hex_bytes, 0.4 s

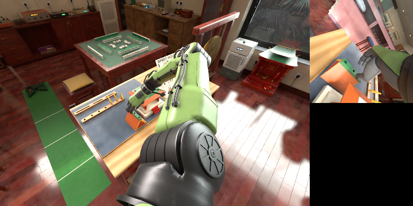R -122 598 524, -34 93 16, -67 -12 -73, 32, tips 15 23 124, 24 70 125, 6 70 125, -10 40 66. Base. Head -70 46. Camera 729, 0 72 69, 100 0 0

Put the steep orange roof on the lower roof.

8427F588A88F7D281FAC7800800800800800800800800800800800800800800800800800
